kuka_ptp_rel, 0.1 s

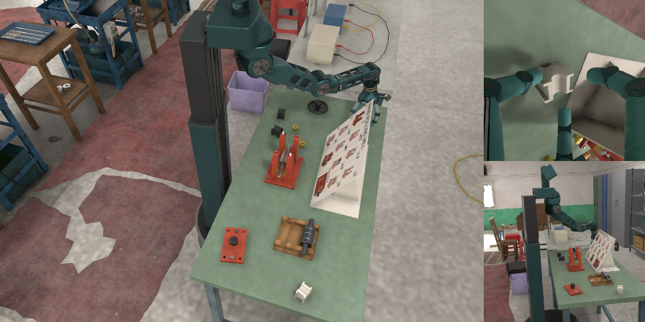R joints -32 50 44 -3 -82 138, 568 218 64, -1 -55 -83, -34 -78 52, 61, tips 0 -39 152, 34 19 152, -33 19 152. Torso joints 662. Base. Camera 250 -1124 1233, -13 65 -75, 98 18 -2

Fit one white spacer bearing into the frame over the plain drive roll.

PTP_REL {A1 -0.01, A2 0.43, A3 -2.79, A4 -0.03, A5 2.36, A6 0.12}
GRIP(61.0)
